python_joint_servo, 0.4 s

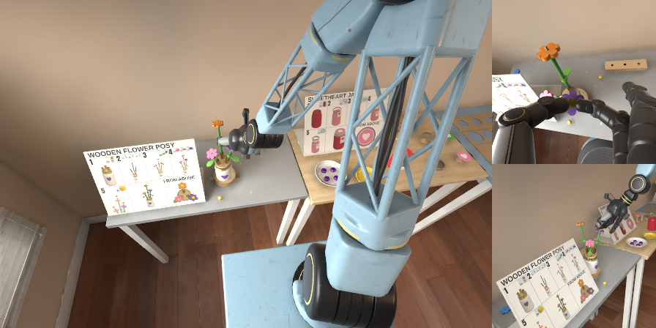R joints 17 26 32 142 7 -22 93, 603 158 278, 57 27 -78, 6 -96 -29, 9, tips 0 -20 159, 30 95 176, 0 12 161, -30 97 176. Torso joints 660. Base. Camera 12 194 981, 57 -8 -82, -13 -99 0
arm.servo_j([0.296, 0.449, 0.563, 2.481, 0.122, -0.391, 1.617])
arm.gripper.move(0.009)
arm.move_thumb(0.000, -0.020, 0.159)
arm.move_index(0.030, 0.095, 0.176)
arm.move_middle(0.000, 0.012, 0.161)
arm.move_ring(-0.030, 0.097, 0.176)
torso.move(0.660)
base.move(0.000, 0.000, 0.000)

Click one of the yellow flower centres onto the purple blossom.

arm.gripper.move(0.016)
arm.move_thumb(0.000, -0.024, 0.159)
arm.move_index(0.030, 0.103, 0.172)
arm.move_middle(0.000, 0.018, 0.161)
arm.move_ring(-0.030, 0.105, 0.172)
